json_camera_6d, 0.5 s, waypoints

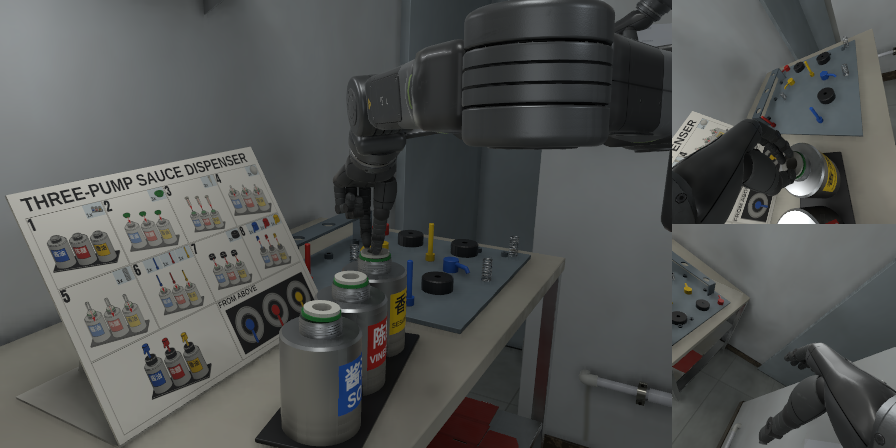R 623 -341 1404, 0 96 27, -83 -16 54, 96, tips 15 -12 123, 21 106 124, 4 106 125, -13 107 122, -28 104 102. L 54 22 862, 0 96 28, 12 28 -95, 14, tips 14 -31 125, 24 -61 126, 6 -59 126, -10 -41 61, -21 -40 55. Base. Camera 421, 0 -96 -27
{"right": {"position": [0.623, -0.341, 1.404], "rotation": [-0.563, 0.225, -0.796, -0.827, -0.157, 0.540], "gripper": 0.096, "thumb": [0.015, -0.012, 0.123], "index": [0.021, 0.106, 0.124], "middle": [0.004, 0.106, 0.125], "ring": [-0.013, 0.107, 0.122], "little": [-0.028, 0.104, 0.102]}, "left": {"position": [0.054, 0.022, 0.862], "rotation": [0.993, -0.029, 0.116, 0.120, 0.275, -0.954], "gripper": 0.014, "thumb": [0.014, -0.031, 0.125], "index": [0.024, -0.061, 0.126], "middle": [0.006, -0.059, 0.126], "ring": [-0.010, -0.041, 0.061], "little": [-0.021, -0.040, 0.055]}, "base": [0.000, 0.000, 0.000]}

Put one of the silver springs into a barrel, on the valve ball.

{"right": {"position": [0.623, -0.341, 1.404], "rotation": [-0.563, 0.225, -0.795, -0.827, -0.157, 0.540], "gripper": 0.096, "thumb": [0.015, -0.012, 0.123], "index": [0.021, 0.106, 0.124], "middle": [0.004, 0.106, 0.125], "ring": [-0.013, 0.107, 0.122], "little": [-0.028, 0.104, 0.102]}, "left": {"position": [0.054, 0.022, 0.862], "rotation": [0.993, -0.029, 0.116, 0.120, 0.275, -0.954], "gripper": 0.020, "thumb": [0.015, -0.029, 0.125], "index": [0.024, -0.064, 0.126], "middle": [0.006, -0.064, 0.126], "ring": [-0.010, -0.040, 0.066], "little": [-0.021, -0.039, 0.060]}, "base": [0.000, 0.000, 0.000]}
